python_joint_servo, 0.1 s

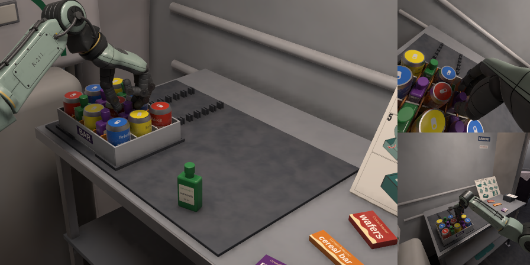R joints 3 -1 115 -20 -81 32, 553 -81 974, 3 0 -100, 79 -62 2, 26, tips 19 34 149, 30 79 150, 8 79 149, -13 50 76. Torso joints 790. Camera -464 -716 1556, 80 36 -49, 40 -91 -1
arm.servo_j([0.056, -0.015, 2.003, -0.355, -1.420, 0.566])
arm.gripper.move(0.026)
arm.move_thumb(0.019, 0.034, 0.149)
arm.move_index(0.030, 0.079, 0.150)
arm.move_middle(0.008, 0.079, 0.149)
arm.move_ring(-0.013, 0.050, 0.076)
torso.move(0.790)

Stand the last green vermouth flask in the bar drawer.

arm.servo_j([0.064, 0.007, 2.072, -0.356, -1.506, 0.542])
arm.move_thumb(0.020, 0.034, 0.149)
arm.move_index(0.030, 0.080, 0.150)
arm.move_ring(-0.013, 0.049, 0.079)
